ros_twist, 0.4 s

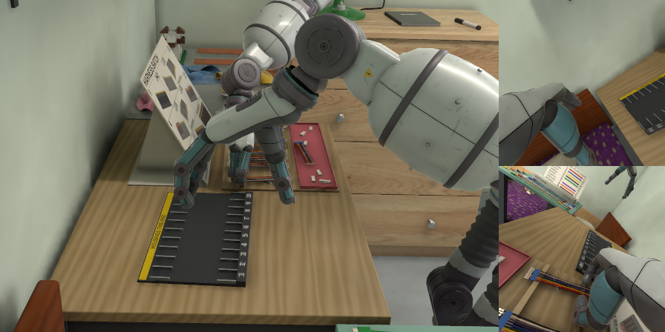R 594 -139 15, 0 6 -100, 10 99 6, 15, tips 24 32 133, 25 82 136, 9 54 93. L 599 421 272, 0 0 -100, -100 0 0, 119, tips 21 14 152, 30 -130 154, 6 -130 154. Base. Camera 594 1237 697, -1 -91 -42, -100 0 3

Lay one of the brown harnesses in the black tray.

right_twist: {linear: {x: 0.001, y: -0.001, z: 0.022}, angular: {x: 0.00, y: 0.00, z: 0.00}}
right_gripper: {position: 0.012}
right_thumb: {thumb_x: 0.000, thumb_y: 0.000, thumb_z: 0.000}
right_index: {index_x: 0.001, index_y: -0.002, index_z: -0.001}
right_middle: {middle_x: 0.000, middle_y: 0.000, middle_z: 0.000}
left_twist: {linear: {x: 0.000, y: 0.000, z: 0.000}, angular: {x: 0.00, y: 0.00, z: 0.00}}
left_gripper: {position: 0.119}
left_thumb: {thumb_x: 0.000, thumb_y: 0.000, thumb_z: 0.000}
left_index: {index_x: 0.000, index_y: 0.000, index_z: 0.000}
left_middle: {middle_x: 0.000, middle_y: 0.000, middle_z: 0.000}
cmd_vel: {linear: {x: 0.000, y: 0.000}, angular: {z: 0.000}}
